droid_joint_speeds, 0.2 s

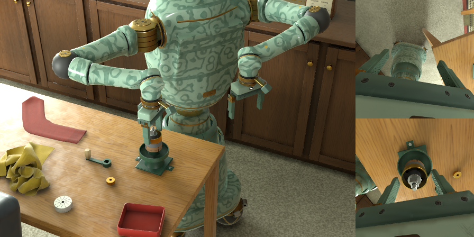R joints 102 85 -95 135 120 -105 49, 352 -346 133, 1 0 -100, 57 -82 0, 73. L joints 114 12 -105 110 125 -89 121, 397 1 139, -1 0 -100, 0 -100 0, 110. Torso joints 261. Camera 1687 -980 1268, -71 39 -59, 48 87 -1

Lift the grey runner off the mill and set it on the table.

[-0.17, -0.01, -0.08, -0.01, -0.30, 0.23, -0.10, 0.34, 0.00, 0.00, 0.00, 0.00, 0.00, 0.00, 0.00, 0.00, 0.000]
